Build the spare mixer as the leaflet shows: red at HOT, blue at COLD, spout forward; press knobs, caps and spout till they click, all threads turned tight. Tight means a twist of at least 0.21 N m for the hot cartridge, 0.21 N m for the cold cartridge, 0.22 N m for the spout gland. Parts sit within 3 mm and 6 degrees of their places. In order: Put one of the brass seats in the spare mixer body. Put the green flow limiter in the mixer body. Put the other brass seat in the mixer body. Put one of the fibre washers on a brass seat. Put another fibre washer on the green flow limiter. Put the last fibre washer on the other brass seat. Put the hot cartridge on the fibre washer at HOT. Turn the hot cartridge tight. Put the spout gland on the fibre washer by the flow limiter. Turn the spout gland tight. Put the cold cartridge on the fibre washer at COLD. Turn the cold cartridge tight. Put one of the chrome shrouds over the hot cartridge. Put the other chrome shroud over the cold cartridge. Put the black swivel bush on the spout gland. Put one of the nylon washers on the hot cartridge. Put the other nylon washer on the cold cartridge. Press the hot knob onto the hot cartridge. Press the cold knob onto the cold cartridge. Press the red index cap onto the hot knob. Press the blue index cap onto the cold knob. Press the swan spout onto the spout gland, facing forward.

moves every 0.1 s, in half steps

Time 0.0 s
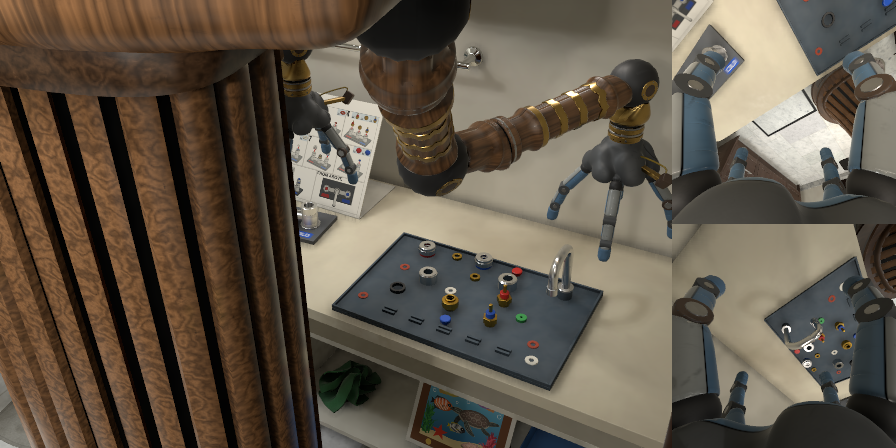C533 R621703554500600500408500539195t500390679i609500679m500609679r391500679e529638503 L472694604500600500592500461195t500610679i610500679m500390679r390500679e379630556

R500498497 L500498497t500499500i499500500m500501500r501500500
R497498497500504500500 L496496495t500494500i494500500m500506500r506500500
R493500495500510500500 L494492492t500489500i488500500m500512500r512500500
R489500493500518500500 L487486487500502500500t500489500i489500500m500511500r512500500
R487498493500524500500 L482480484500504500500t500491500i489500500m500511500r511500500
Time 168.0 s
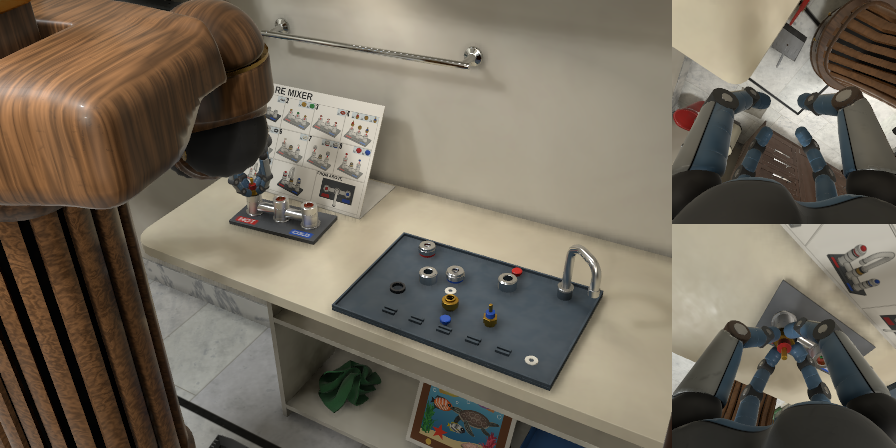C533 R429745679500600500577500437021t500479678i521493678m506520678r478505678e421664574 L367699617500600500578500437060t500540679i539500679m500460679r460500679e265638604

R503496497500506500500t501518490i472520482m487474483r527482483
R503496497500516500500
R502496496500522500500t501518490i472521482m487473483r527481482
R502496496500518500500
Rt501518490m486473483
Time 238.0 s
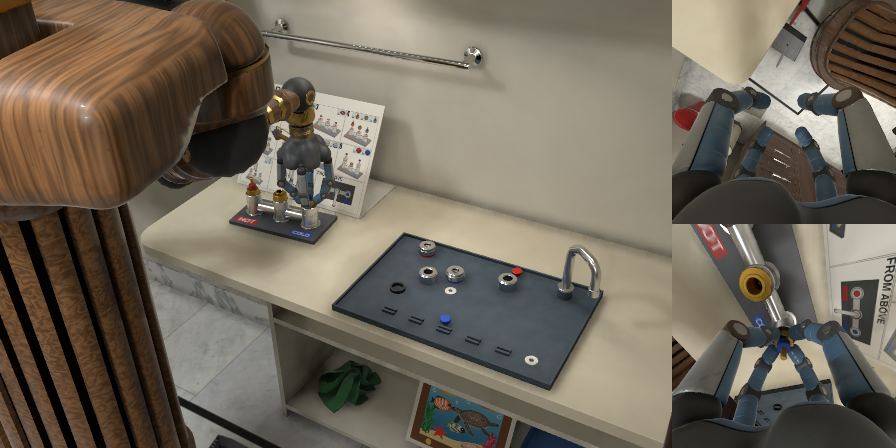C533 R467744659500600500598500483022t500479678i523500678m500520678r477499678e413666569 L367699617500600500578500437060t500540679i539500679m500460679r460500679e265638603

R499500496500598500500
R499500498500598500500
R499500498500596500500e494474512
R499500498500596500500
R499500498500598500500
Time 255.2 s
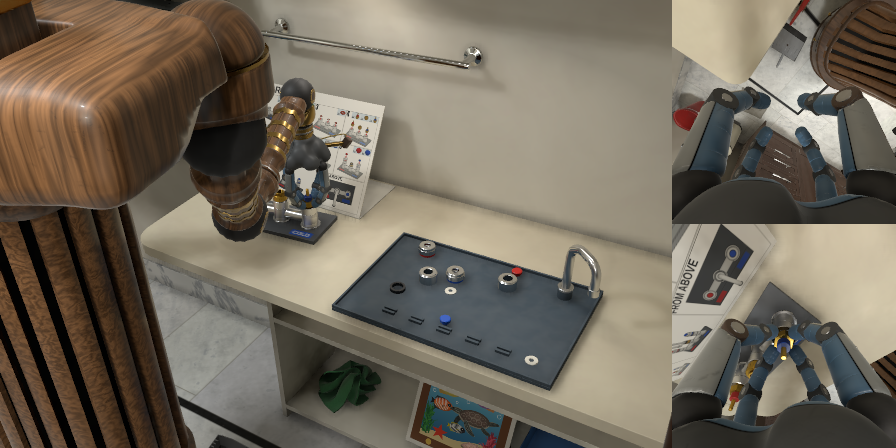C533 R467744659500600500442500419030t500475679i522500680m500525679r477500679e442692558 L367699617500600500578500437060t500540679i539500679m500460679r460500679e265638603

Rt500514494i483500490m500480491r518500490
Rt500516492i481500488m500478489r522500488
R500498497500518500500t500514493
R500498497500546500500m500480489
R500496497500572500500i481502489m499480489e479484512
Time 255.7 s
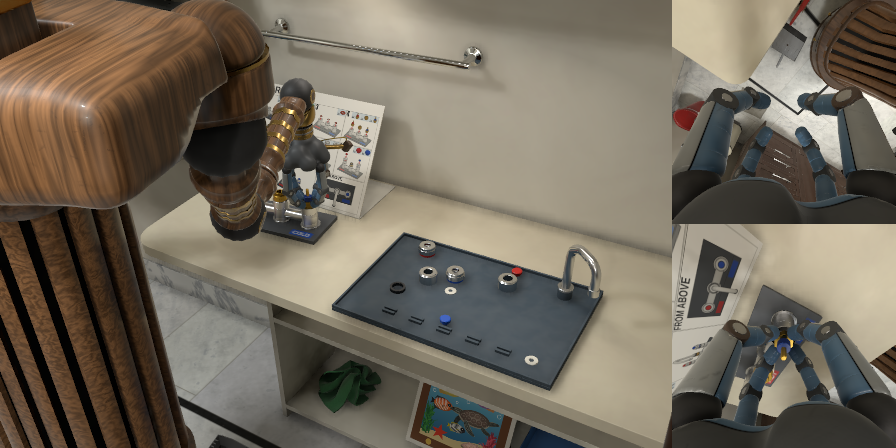C533 R467745659500600500424500435025t500477679i521499678m501522678r479501678e441691558 L367699617500600500578500437060t500540679i539500679m500460679r460500679e265638603

R502496499500592500500t500516491i478502487m498477487r523498487
R500498497500602500500t500518490i475502485m499474485r526498485
R500496497500604500500t500519489i473502483m498472483r527498483e472482513
R500496497500606500500
R500496497500606500500i473503483m499473483
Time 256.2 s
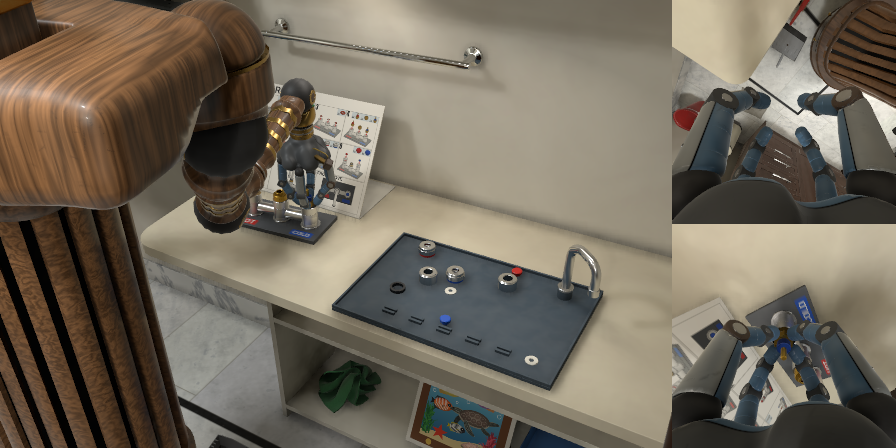C533 R467745659500600500404500526024t500478678i521499678m501522678r479501678e434688560 L367699617500600500578500437060t500540679i539500679m500460679r460500679e265638603

R500496497500604500500r528497483e474478513
R500496497500604500500
R500496497500602500500
R500496497500600500500e479474515
R500496497500600500500
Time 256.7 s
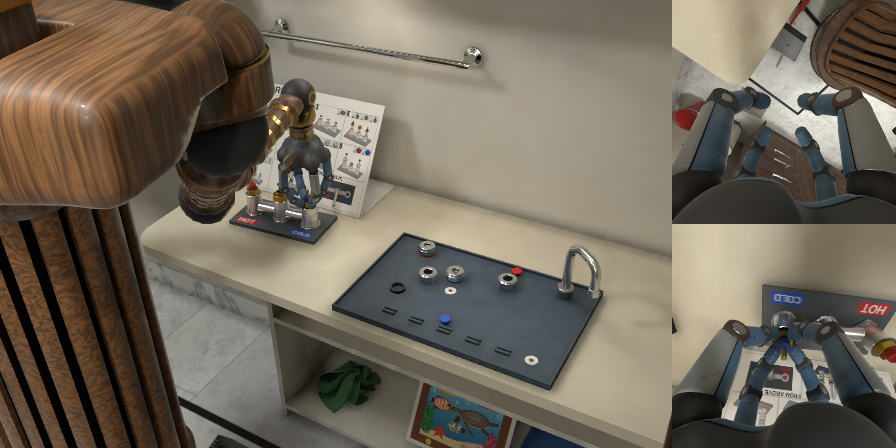C533 R467745659500600500468500595024t500478678i521499678m501522678r479501678e427683562 L367699617500600500578500437060t500540679i539500679m500460679r460500679e265638603

R500496497500600500500
R500496497500600500500e480474516
R500496497500600500500
R500496497500598500500
R500496497500598500500i473504483m498473484r527496483
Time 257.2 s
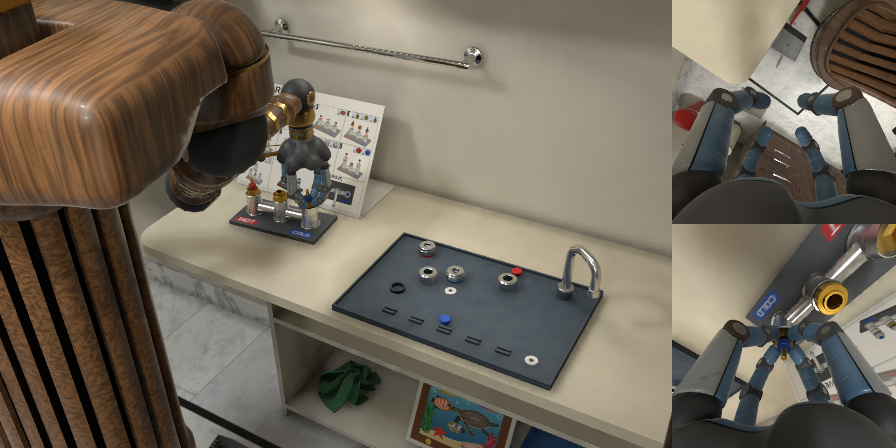C533 R467745659500600500559500581024t500478678i521499678m501522678r479501678e421677565 L367699617500600500578500437060t500540679i539500679m500460679r460500679e265638603

R500496497500600500500e484470515
R500496497500600500500
R500496497500600500500
R500496497500600500500e487474513
R500496497502598499500
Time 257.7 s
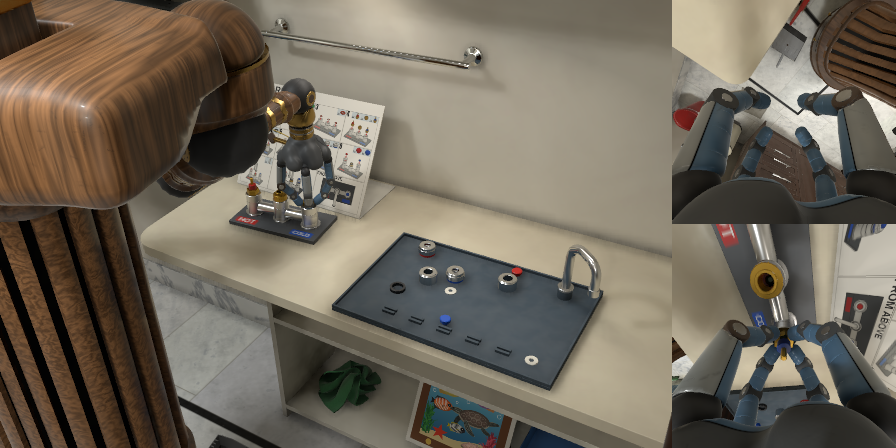C533 R467745659500600500600500499024t500478678i521500678m500522678r479501678e416671568 L367699617500600500578500437060t500540679i539500679m500460679r460500679e265638603

R500496497502598499500
R500496497500600500500e490470513
R500496497500600500500i473505483r527495483
R500496497500600500500e490462516
R500496497502598499500e488460517
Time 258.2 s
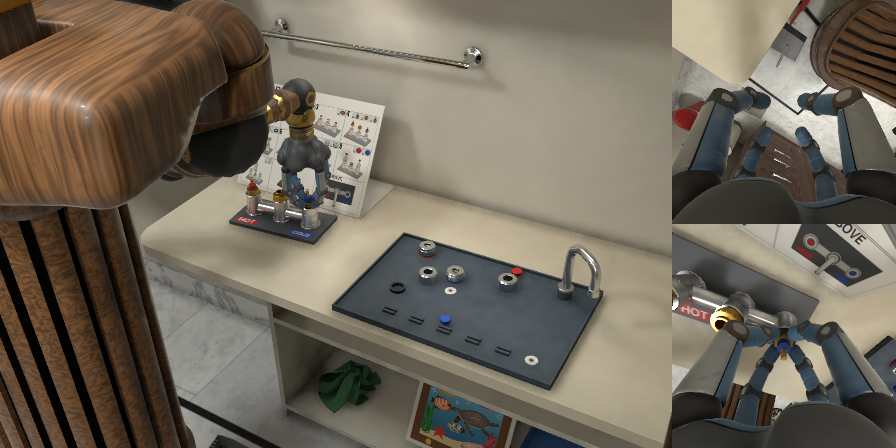C533 R467745659500600500557500418024t500478678i521500678m500522678r479500678e412663571 L367699617500600500578500437060t500540679i539500679m500460679r460500679e265638604

R500496497502596499500e486442524
R500496497500596500500e486414534
R502496499500598500500e494398541
R500496497500586500500e501420530
R500496497499566498500
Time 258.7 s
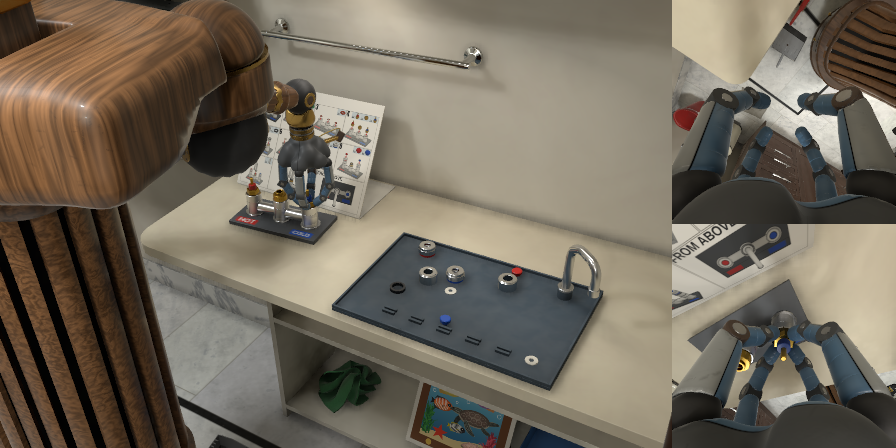C533 R467745659499600500475500403024t500478678i521500678m500522678r479500678e408642578 L367699617500600500578500437060t500540679i539500679m500460679r460500679e265638604

R500496497499542498500
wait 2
Rt500517490i474503483m499474484r526497483
Rt500509496i487503493m500487493r513497493
Rt500499500i500500501m500500501r500500501
Ri501500500m500501500r499500500
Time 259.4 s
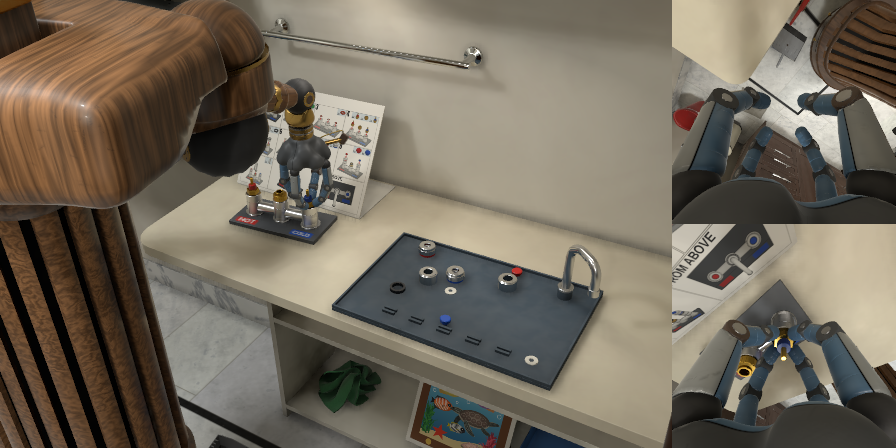C533 R467745659500600500463500407026t500477679i522500679m500523679r478500679e408642578 L367699617500600500578500437060t500540679i539500679m500460679r460500679e265638603

Rt500499499i501500499m500501499r499500499
Rt500499499i501501499m500502499r498500499
Rt500498499i502501499m500503499r497500499
Rt500496500i505501500m500505500r495500500
Rr495500501
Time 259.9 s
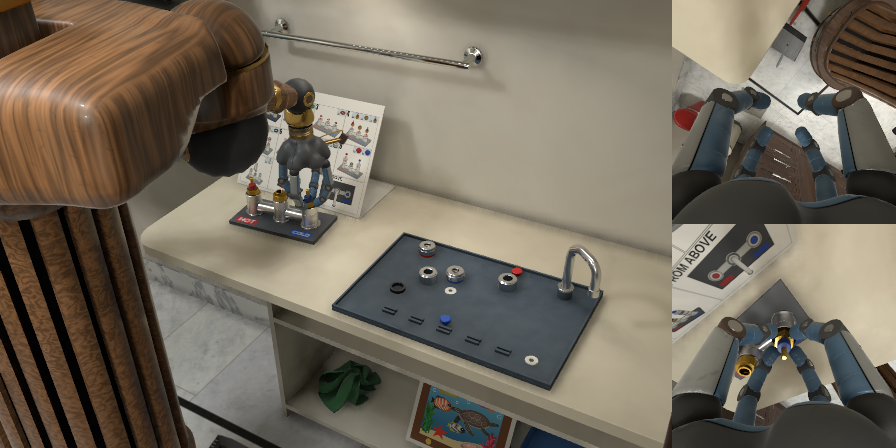C533 R467745659500600500463500407034t500473678i526500678m500526678r475500678e408642578 L367699617500600500578500437060t500540679i539500679m500460679r460500679e265638603

hold
hold
R502498499500484500500e507500502
R502498499500458500500
R502498496500432500500e504530492
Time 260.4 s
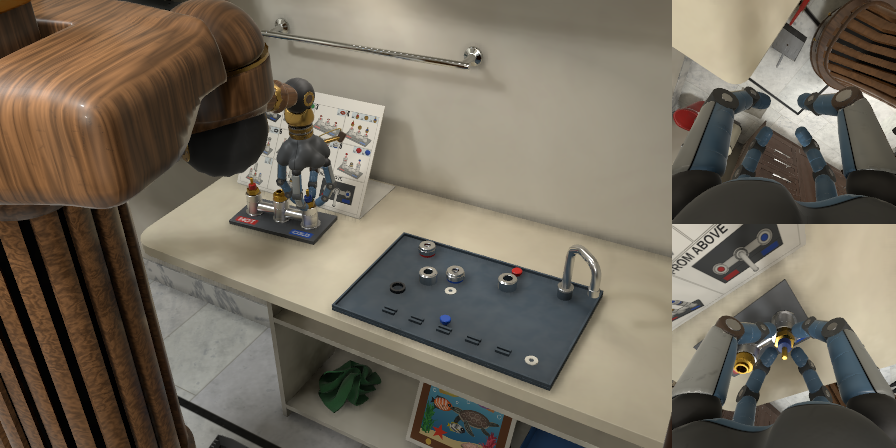C533 R467745659500600500478500403039t500471678i529500678m500529678r471500679e408642578 L367699617500600500578500437060t500540679i539500679m500460679r460500679e265638604

R502500496500414500500e505552483
R500498497501406502500
R499498498501404502500
R502498499501404502500e507516497
R502500496500404500500
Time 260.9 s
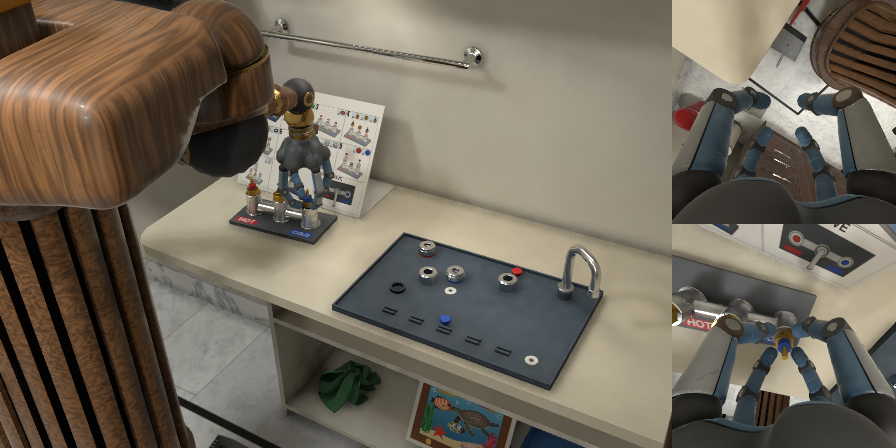C533 R467745659500600500561500420039t500471678i529500678m500529678r471500679e408651575 L367699617500600500578500437060t500540679i539500679m500460679r460500679e265638604

R500498497500406500500e509514498
R500498497500404500500
R502498499501404502500
R502500496501404502500e510516500
R503498497500404500500
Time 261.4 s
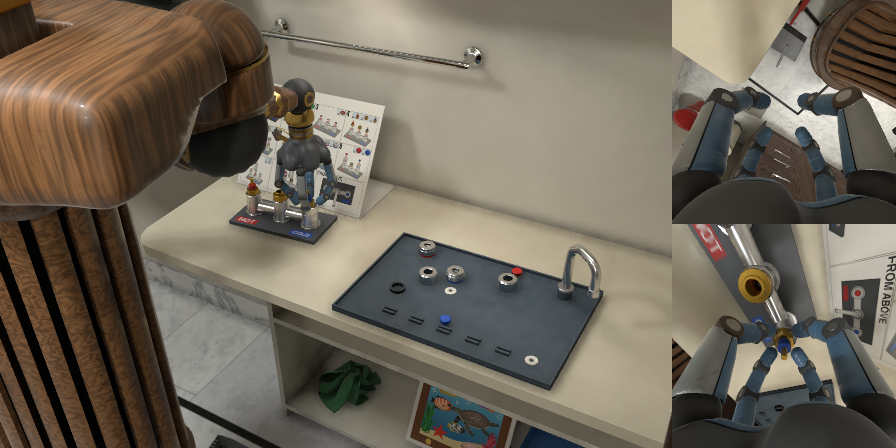C533 R467745659500600500600500500039t500471678i529500678m500529678r471500679e409655573 L367699617500600500578500437060t500540679i539500679m500460679r460500679e265638604

R500498497500404500500
R500500497500404500500e513518497
R500498497500404500500
R502498496500404500500
R502500496500406500500e514518499
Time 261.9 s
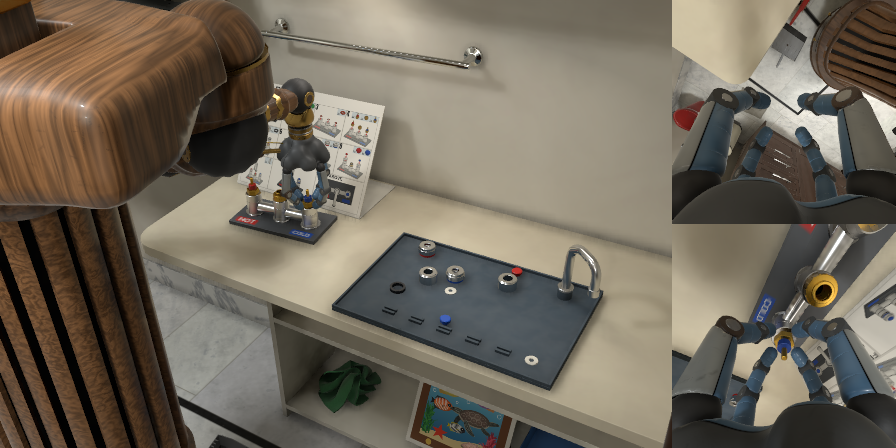C533 R467745659501600500561499580039t500471678i529500678m500529678r471500679e411661571 L367699617500600500578500437060t500540679i539500679m500460679r460500679e265638604

R502500499498406501500
R502498499500404500500
R500498497500404500500e513522494
R499498496500404500500
R500498497501402502500e517518496
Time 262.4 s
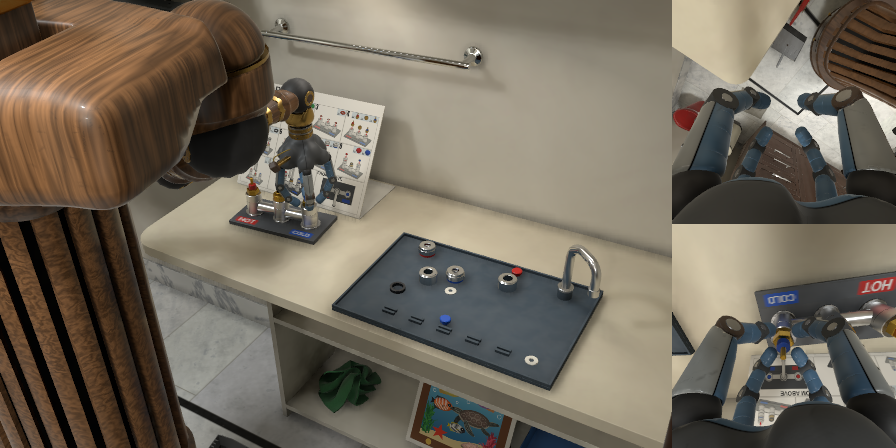C533 R467745659501600500474500597039t500471678i529500678m500529678r471500679e413667569 L367699617500600500578500437060t500540679i539500679m500460679r460500679e265638604

R502500496500400500500
R502498499500400500500
R502500496498400501500e520520496
R503498497501400502500
R500498497501400502500e519518495
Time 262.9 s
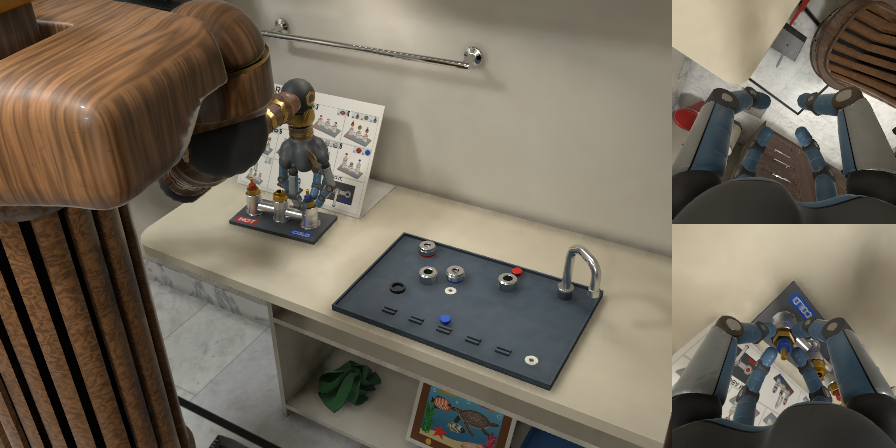C533 R467745659500600500406500534039t500471678i529500678m500529678r471500679e418674566 L367699617500600500578500437060t500540679i539500679m500460679r460500679e265638604

R500498497500410500500
R500498497500430500500
R502500496500456500500
R502500499501482502500
hold
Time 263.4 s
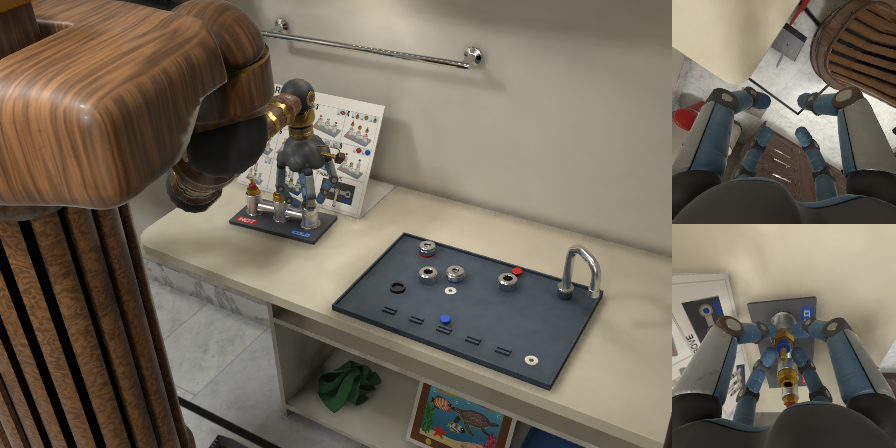C533 R467745659500600500402500479039t500471678i529500678m500529678r471500679e421678565 L367699617500600500578500437060t500540679i539500679m500460679r460500679e265638603

R500496497
hold
hold
Rt500504500i496500500m500496500r505500500
hold
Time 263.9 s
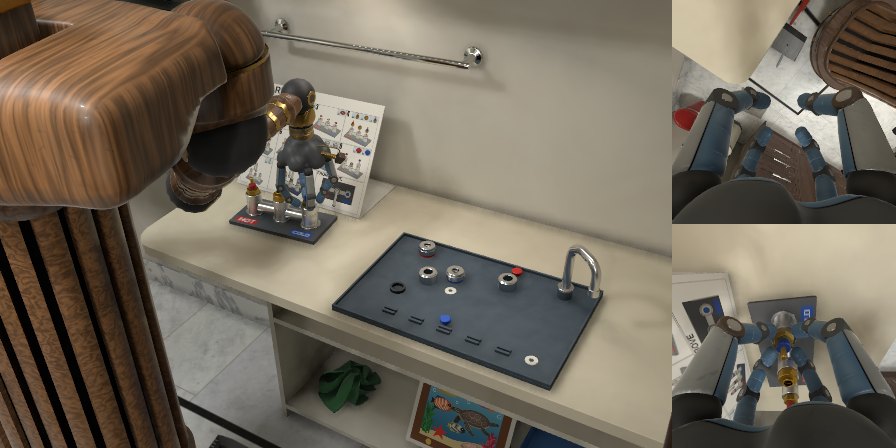C533 R467745659500600500402500479035t500473678i527500679m500528679r473500679e421678565 L367699617500600500578500437060t500540679i539500679m500460679r460500679e265638603

Rt500504500i496500500m500496500r505500500
Rt500504500i495500500m500496500r505500500
Rt500504500m500496500r505500500
Rt500499500i495500500m500499500r503500500
Rt500501499i499500499m500498499r503500498
Rt500509496i489500494m500488494r513500493
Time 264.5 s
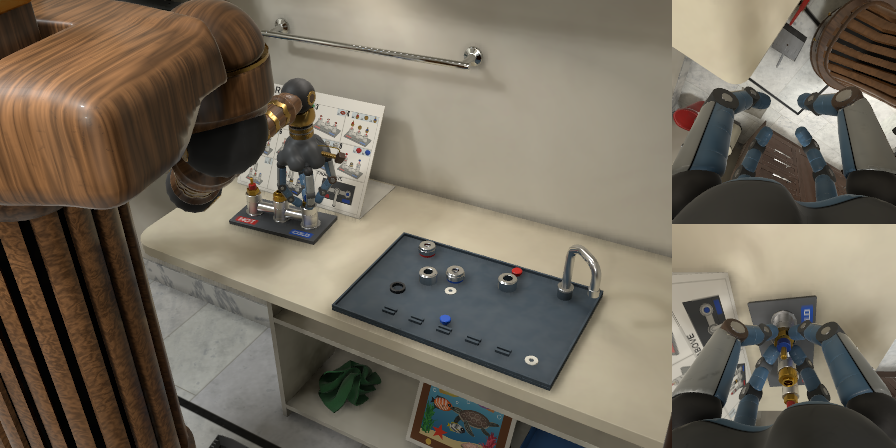C533 R467745659500600500402500479029t500475679i523500679m500524679r478500679e421678565 L367699617500600500578500437060t500540679i539500679m500460679r460500679e265638603

Rt500517491i479500487m500478487r523500486
Rt500520489i472500483m500472483r530500482
R500498497500512500500r529499482
R500498497500538500500e493484511
R500496497500564500500
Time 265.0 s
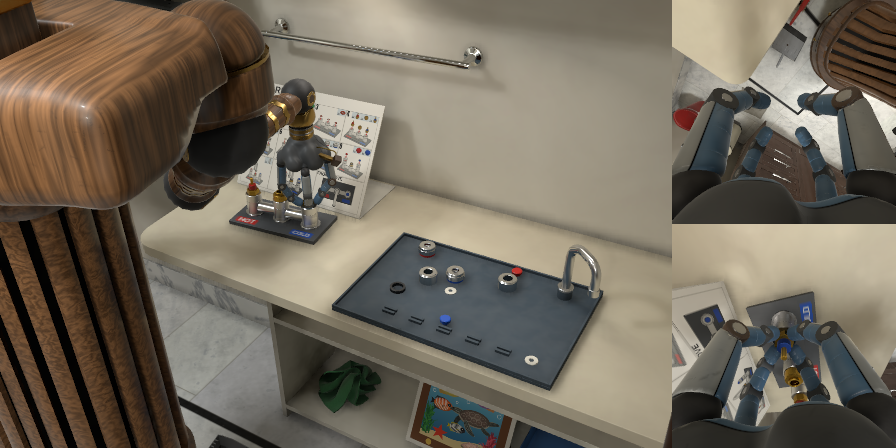C533 R467745659500600500400500499025t500478678i521499678m501522678r480502678e420677565 L367699617500600500578500437060t500540679i539500679m500460679r460500679e265638603

R500496497500584500500t500517491i476502486m499477487r525497485
R500496497500596500500t500518490i473502484m499474485r528497483e486472514
R500496497500600500500
R500498497500600500500i473503483m498474484r528496483
R500498497500600500500e490470516
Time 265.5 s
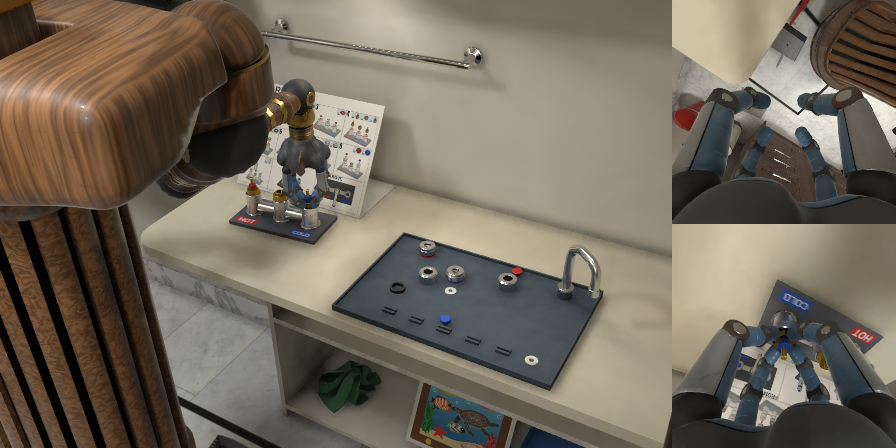C533 R467745659500600500438500579025t500478678i521499678m501522678r480502678e416671567 L367699617500600500578500437060t500540679i539500679m500460679r460500679e265638604

R500498497500600500500
R500498497500600500500
R500498497500600500500e493472513
R500498497500600500500
R500498497500598500500
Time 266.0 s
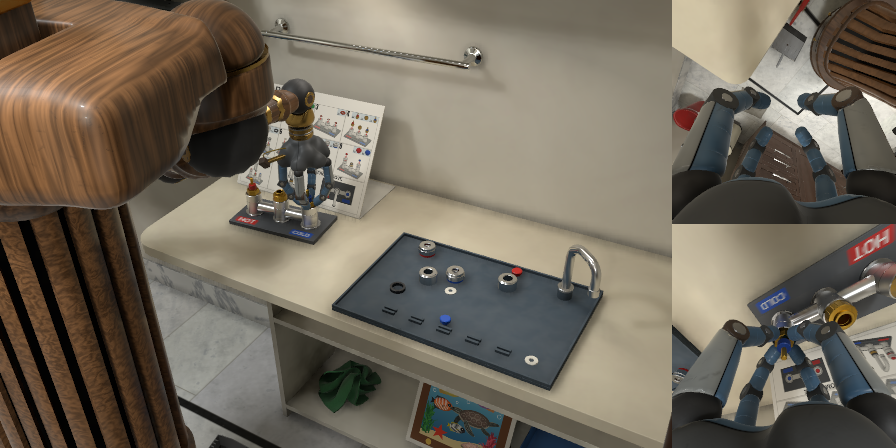C533 R467745659501600500529500596025t500478678i521499678m501522678r480502678e412664570 L367699617500600500578500437060t500540679i539500679m500460679r460500679e265638604

R500498497501596502500i473504483r527495483e497476513
R500498497501596502500
R500498497500596500500
R500498497500596500500e499478511
R500498497501594502500
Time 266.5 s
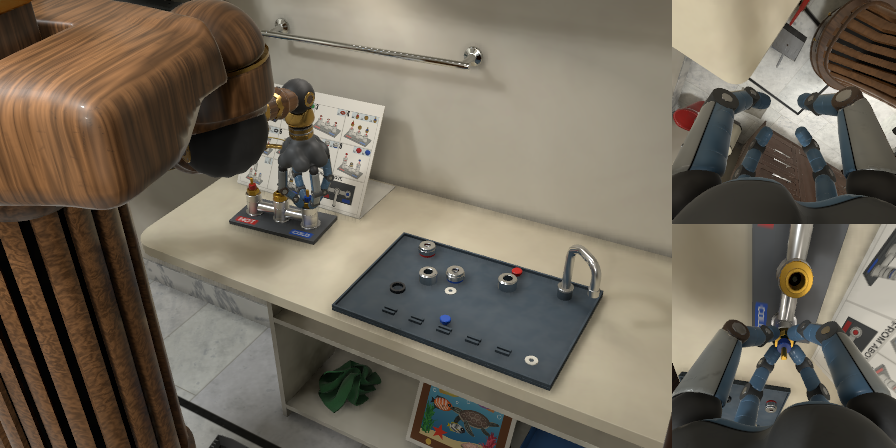C533 R467745659500600500593500536025t500478678i521499678m501522678r480502678e410658573 L367699617500600500578500437060t500540679i539500679m500460679r460500679e265638604

R500498497501594502500r527493483
R500498497502596499500e500480510
R500498497502596499500
R500498497503596500500
R500498497500596500500t500519489i473506483m497474484e502482509
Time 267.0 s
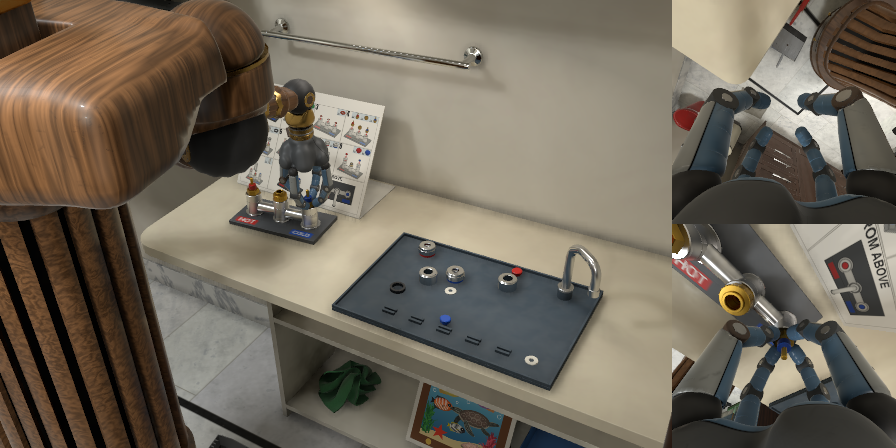C533 R467745659500600500586500449024t500478678i521498678m501521678r480503678e409653574 L367699617500600500578500437060t500540679i539500679m500460679r460500679e265638604

R500498497500596500500t500516491i476507486m497478487r524490486
R502498499502594499500t500514492i478508487m496480488r521490487
R500498497502578499500t500516491i475510485m495477486r524488485e503486507
R500498497500558500500t500517490i473512483m494475485r527486483
R500498497500534500500i473515483r527483483
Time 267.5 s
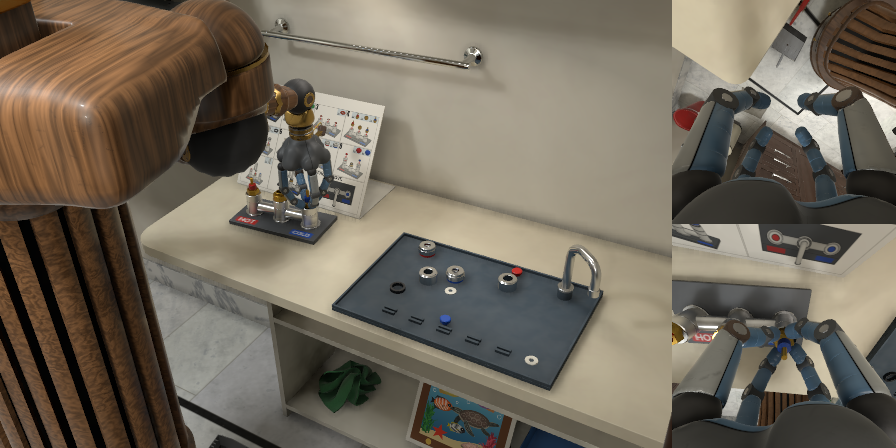C533 R467745659500600500533500406022t500479677i521494678m503521677r480506678e409649576 L367699617500600500578500437060t500540679i539500679m500460679r460500679e265638603

Rm493476485r527482483
Ri473517482m492476485r526481483
R502498499500504500500
Rt501517490i472519482m491476485r526480483
hold
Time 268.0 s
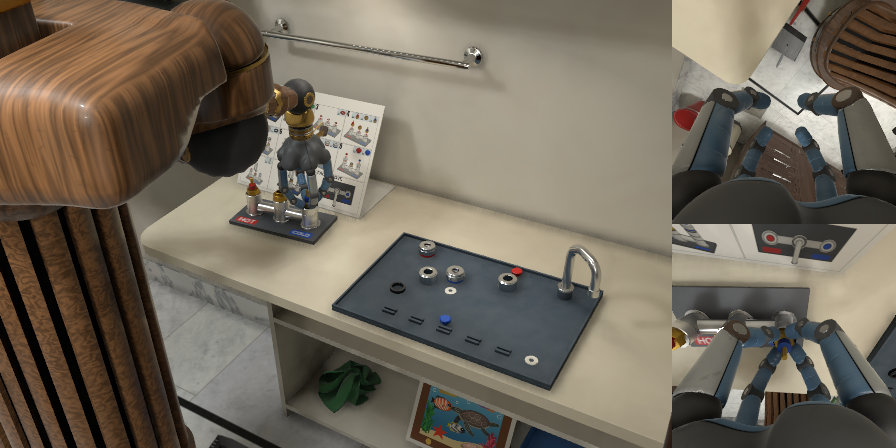C533 R467745659500600500531500405022t500479677i521495678m503521677r480506678e409649576 L367699617500600500578500437060t500540679i539500679m500460679r460500679e265638603

Rt501514492i476514485m496480489r523485486
Rt500505497i491504496m497492496r509496496
Rt500499500i501500500m500501500r499500500
Rt500499500i501500500
Rt500498500i502501500m500501500r498499500
Rt500498500i502501500m499501500r498498500
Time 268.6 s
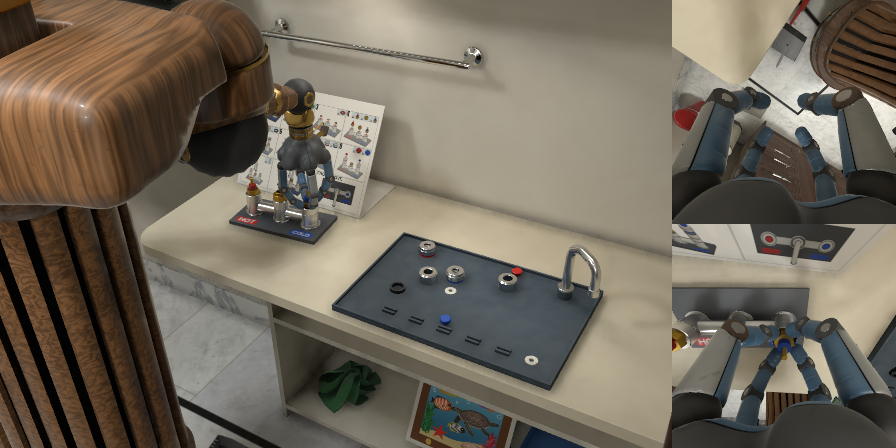C533 R467745659500600500530500405027t500477678i523494678m504523678r478508678e409649576 L367699617500600500578500437060t500540679i539500679m500460679r460500679e265638603

Rt500495500i505502500m499505500r494498500
Rt500491500i510503500m498511500r488495500
Rt500492501i509504501m498509501r488494501
Ri506504501m498506501r493496501
Rt500498501
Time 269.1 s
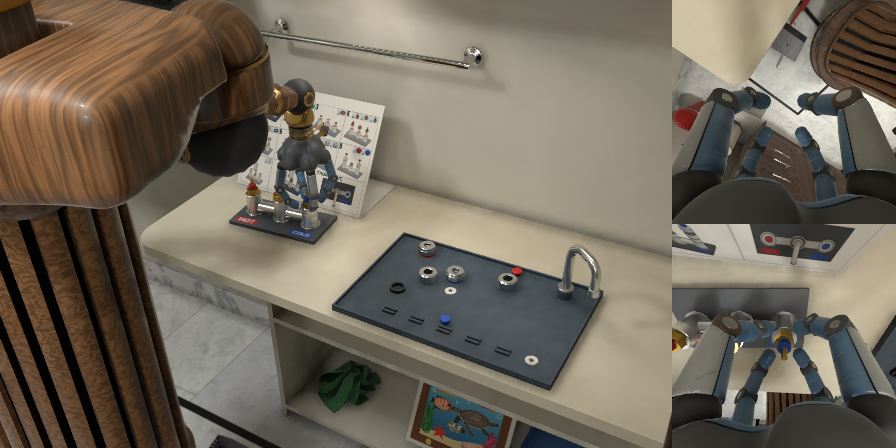C533 R467745659500600500530500405046t500467679i533499679m501533678r466501679e409649576 L367699617500600500578500437060t500540679i539500679m500460679r460500679e265638604

Rr500499500
Rm499501500
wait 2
R500480497t500495500i505500500m500504500r497500500
R503462495
R516450487t500497500
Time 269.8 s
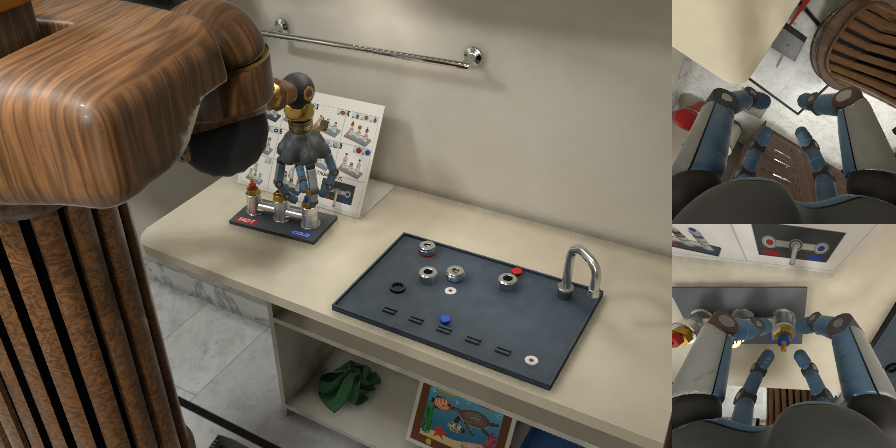C533 R468740658500600500530500405055t500462679i537500679m500537679r463500679e407647576 L367699617500600500578500437060t500540679i539500679m500460679r460500679e265638603

R534452475
R560470459e509490508
R581490447e518498509
R591500441e527506511
R590504440
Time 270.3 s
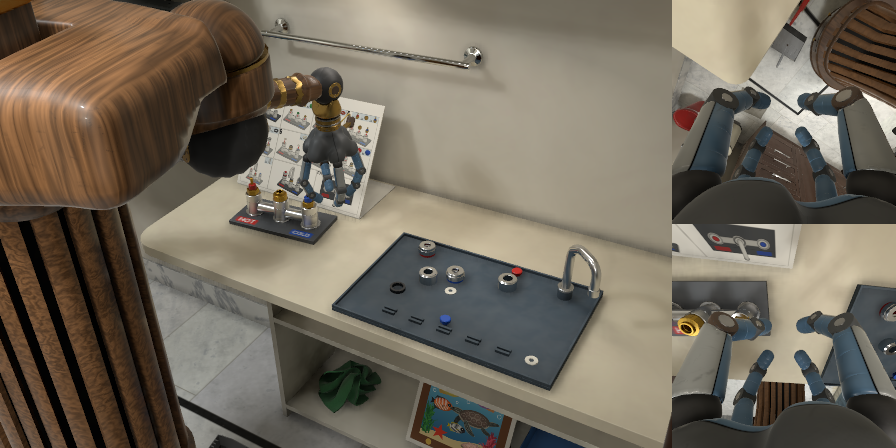C533 R487735646500600500530500405055t500462679i538500679m500537679r463500679e409645578 L367699617500600500578500437060t500540679i539500679m500460679r460500679e265638604

R589506441
R590506440
R589506441500498500500e544514513
R589508441e548510515
R589510441e551514512
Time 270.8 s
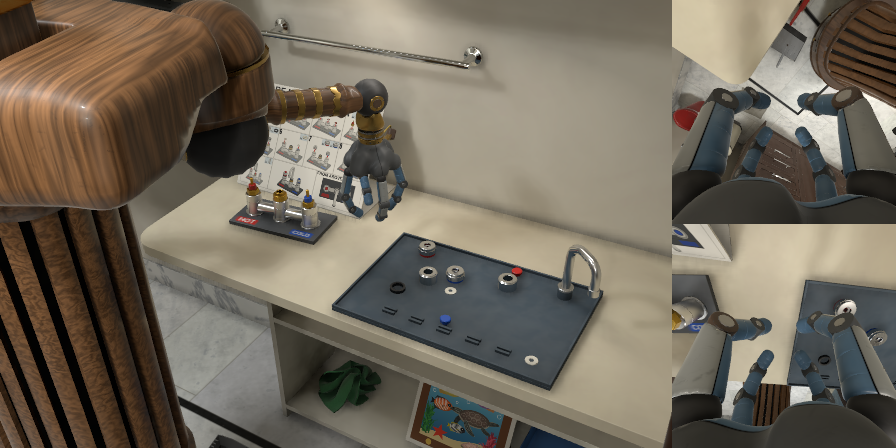C533 R511737631500600500531500405055t500462679i538500679m500537679r463500679e420649581 L367699617500600500578500437060t500540679i539500679m500460679r460500679e265638603

R590510440e554518510
R589510441e560518511
R589510441e562516509
R589510441e566516508
R589512441e566516505
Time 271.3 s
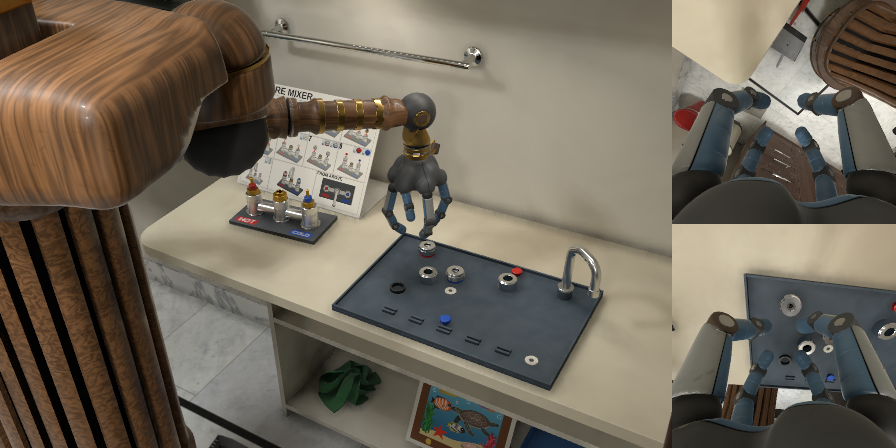C533 R535740615500600500531500405056t500462679i538500679m500537679r463500679e436653583 L367699617500600500578500437060t500540679i539500679m500460679r460500679e265638603

R589512441e571516505
R589510441e574514502
R589510441e574514499
R589510441e577514497
R589512441e579514493
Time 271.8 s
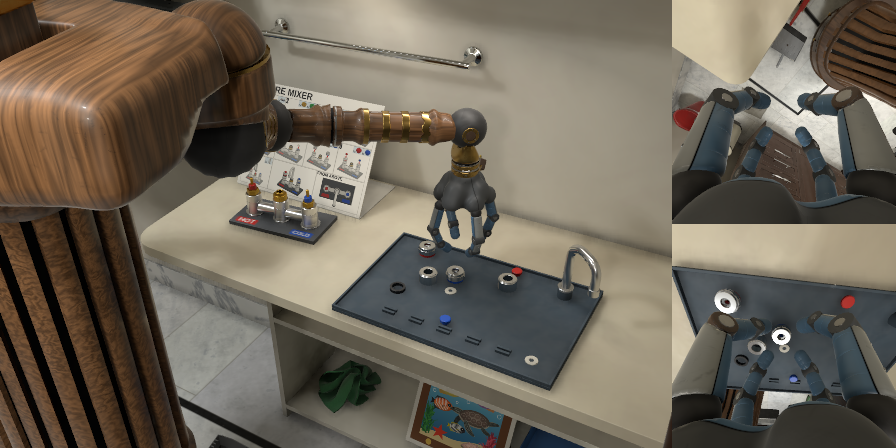C533 R560744600500600500531500405056t500462679i538500679m500537679r463500679e456657584 L367699617500600500578500437060t500540679i539500679m500460679r460500679e265638603

R587512442e579510490
R580514446e575510488
R572512452e568510486
R557510462e554508487
R540510470e538506490
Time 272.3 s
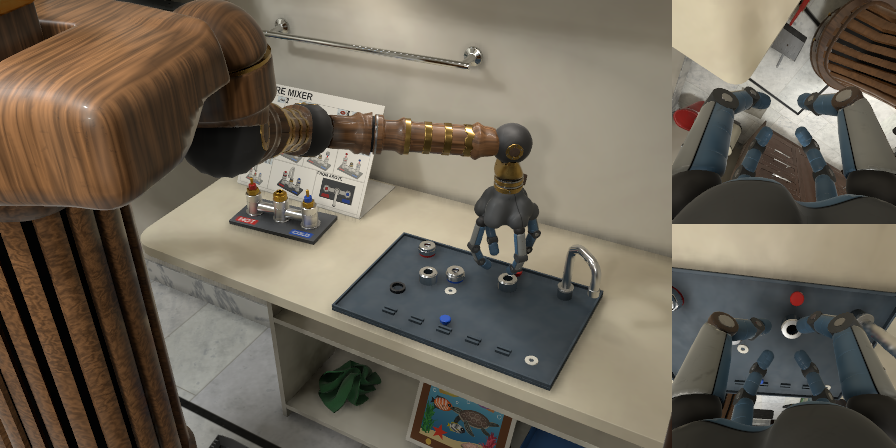C533 R579747587499600500531500405056t500462679i538500679m500537679r463500679e476659581 L367699617500600500578500437060t500540679i539500679m500460679r460500679e265638603

R522510482
R509510492
R505506496
R500504497
hold
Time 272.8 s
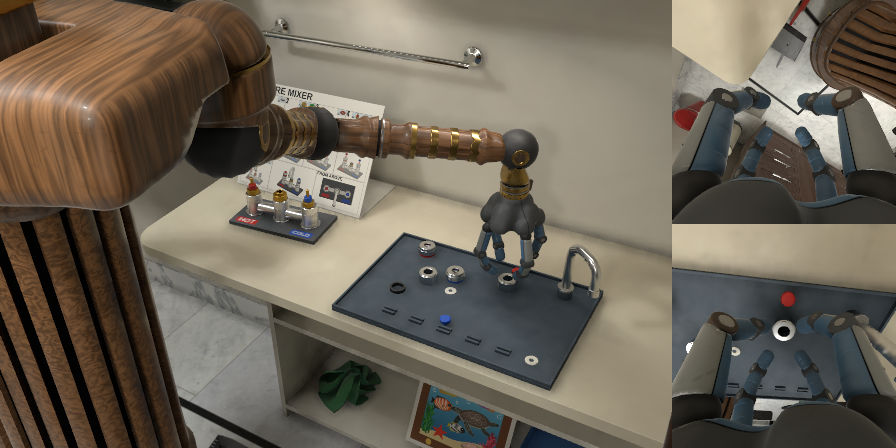C533 R581749586500600500531500405056t500462679i538500679m500537679r463500679e479660580 L367699617500600500578500437060t500540679i539500679m500460679r460500679e265638603

hold
hold
R502508499
R502520499
R500528497
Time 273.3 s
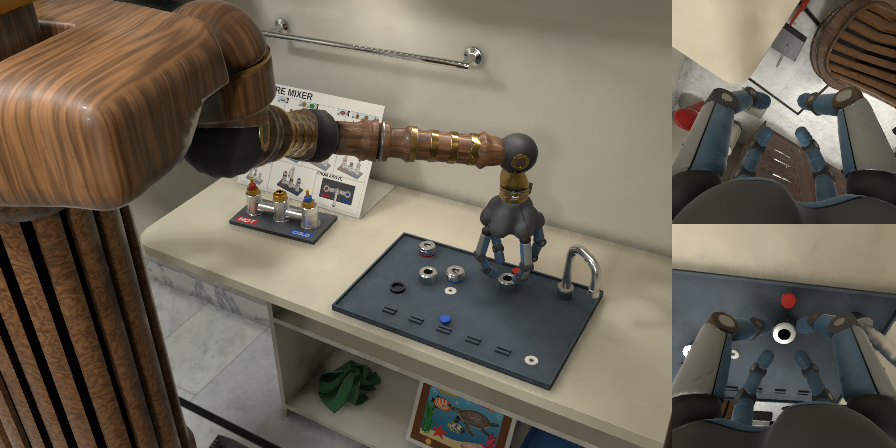C533 R581752586500600500531500405056t500462679i538500679m500537679r463500679e479662579 L367699617500600500578500437060t500540679i539500679m500460679r460500679e265638603

R500530497
R500530497
R500526497
R500518497
R500510500
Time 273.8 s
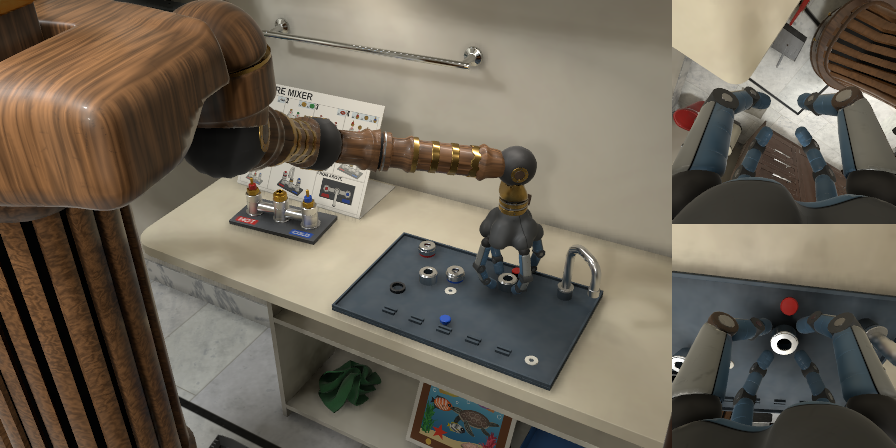C533 R581759586500600500531500405056t500462679i538500679m500537679r463500679e480665577 L367699617500600500578500437060t500540679i539500679m500460679r460500679e265638603

R500506500
hold
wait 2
Rt500505500i495500500m500496500r505500500
hold
Rt500505500i495500500m500496500r505500500
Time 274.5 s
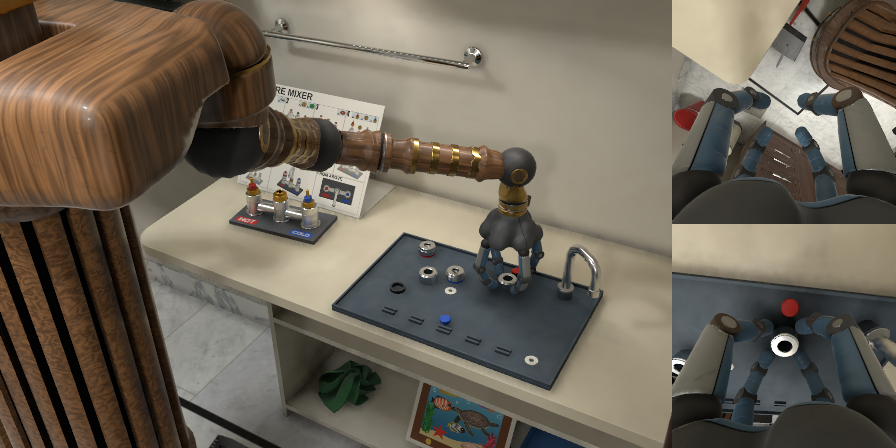C533 R581760586500600500531500405049t500466679i535500679m500535679r466500679e480665577 L367699617500600500578500437060t500540679i539500679m500460679r460500679e265638603

Rt500505500i495500500m500495500r505500500
Rt500505500i495500500r505500500
Rt500505500i495500500m500495500r505500500
Rt500505500i495500500m500499500r501500500
Rt500501499i499501499r502500499
Rt500504498i494500497m500493497r508500497
Rt500507496i489500494m500487494r513500494
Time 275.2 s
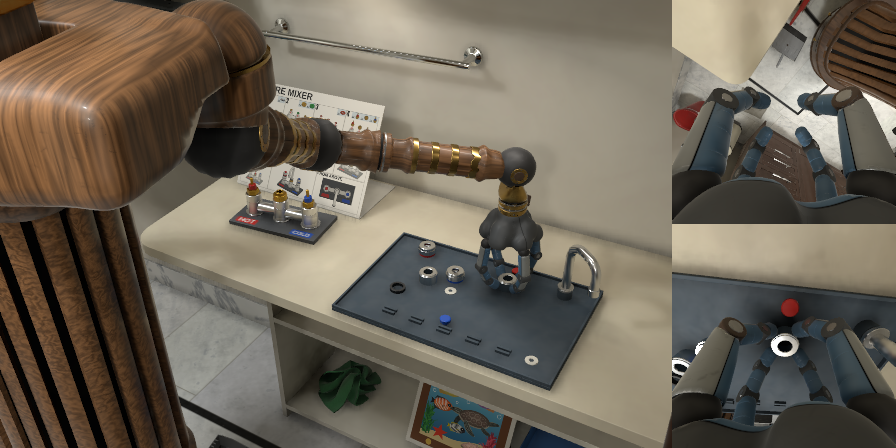C533 R581760586500600500531500405039t500473679i529500679m500531679r471500679e480665577 L367699617500600500578500437060t500540679i539500679m500460679r460500679e265638603

Ri489500495m500488495
Rr511500495
hold
hold
R500492497500496500500
R499484498500494500500
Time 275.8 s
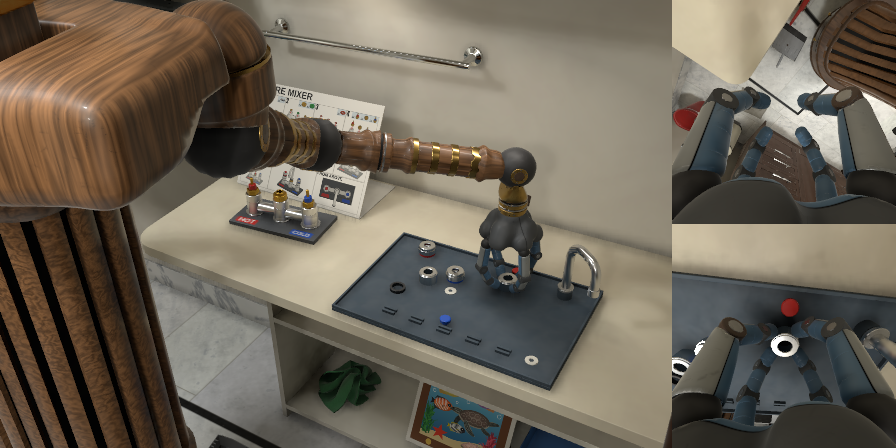C533 R581759586500600500532500405037t500473679i528500678m500530679r472500679e480665577 L367699617500600500578500437060t500540679i539500679m500460679r460500679e265638603

R491482505500494500500
R483482511500492500500
R472478523500486500500e476488512
R461474532500482500500t500508496i488500495m499487494r513501494
R447470543500476500500t500509496i486500494m499486494r515501493
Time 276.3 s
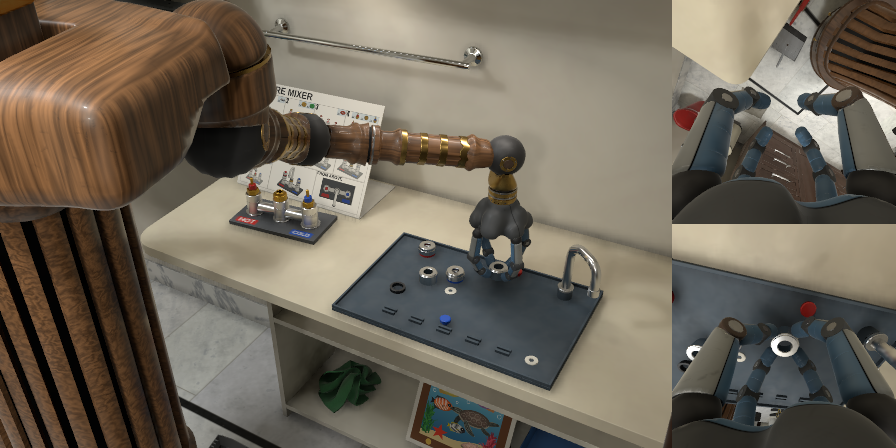C533 R575754591500600500542500409037t500473678i528500678m500530679r472500679e473663579 L367699617500600500578500437060t500540679i539500679m500460679r460500679e265638603

R435470550500472500500t500510495m499485493
R426466558500468500500
R421466561498466501500e436486510
R421466564500466503500t500509496e441482509
R419464566500466503500e440486505
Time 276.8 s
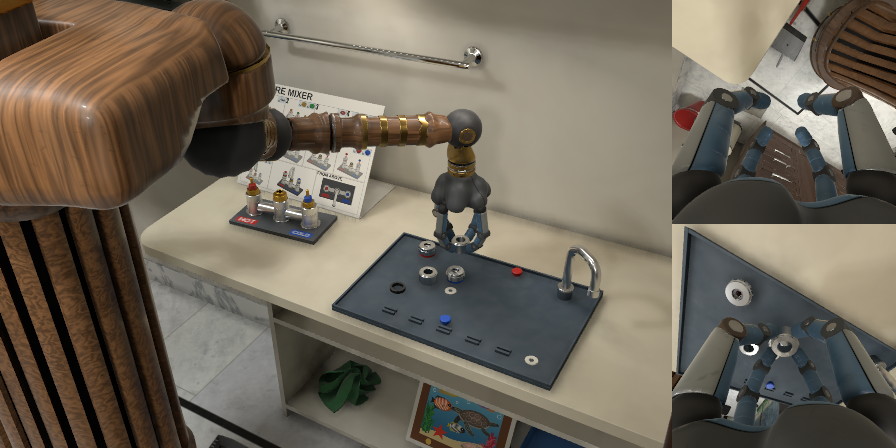C533 R554745608501600500567500426037t500474678i528500678m500530679r472500679e454661582 L367699617500600500578500437060t500540679i539500679m500460679r460500679e265638603

R421464564500464500500e441488504
R418466564500464500500e446486503
R417470562500466503500
R415470561500466503500
R414472559500464500500
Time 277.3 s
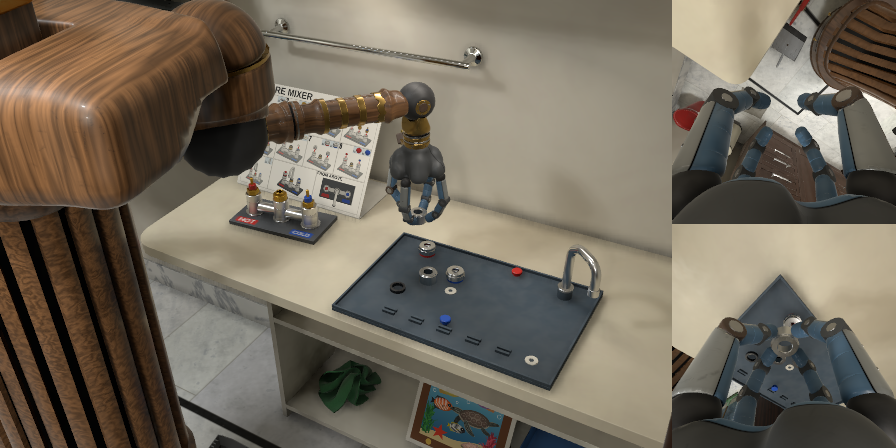C533 R531736626500600500588500453037t500474678i528500678m500530678r472500679e437658582 L367699617500600500578500437060t500540679i539500679m500460679r460500679e265638603

R413474561500464500500e452488495
R411476559501466502500e456484497
R409478556501466502500e458486496
R408482554500464500500e457490491
R406482553500464500500
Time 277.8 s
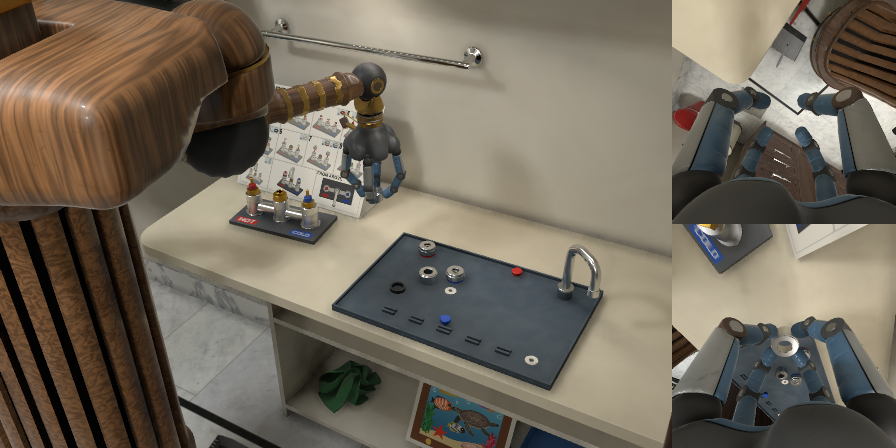C533 R506730642501600500599499485037t500474678i528500678m500530678r472500679e423655579 L367699617500600500578500437060t500540679i539500679m500460679r460500679e265638603

R405486551500466503500
R405488548500466503500
R404490547501464502500e468488492
R402492544501464502500e470490491
R399492543501466502500e474490493
